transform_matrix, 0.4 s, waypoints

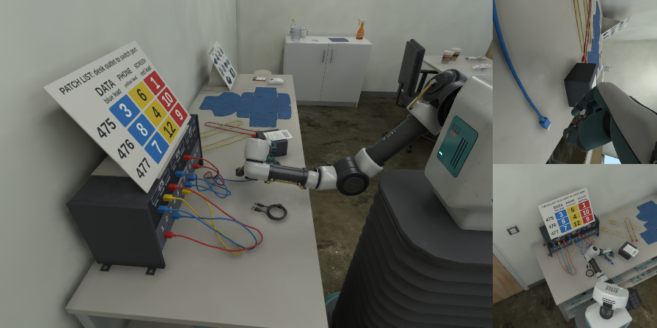R 441 -360 67, -64 -33 -70, 46 -89 0, 13, tips 15 27 124, 15 67 125, 7 43 73, -10 40 66, -21 39 60. Base. Camera 476 530 683, 7 -81 -58, -100 -8 0
matrix: 0.619 0.462 -0.635 0.441 0.322 -0.887 -0.331 -0.360 -0.716 0.000 -0.698 0.067; gripper: 0.013; thumb: 0.015 0.027 0.124; index: 0.015 0.067 0.125; middle: 0.007 0.043 0.073; ring: -0.010 0.040 0.066; little: -0.021 0.039 0.060
base: 0.000 0.000 0.000

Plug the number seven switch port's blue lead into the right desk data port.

matrix: 0.626 0.455 -0.634 0.428 0.311 -0.891 -0.331 -0.357 -0.715 0.010 -0.699 0.021; gripper: 0.011; thumb: 0.015 0.029 0.124; index: 0.015 0.065 0.125
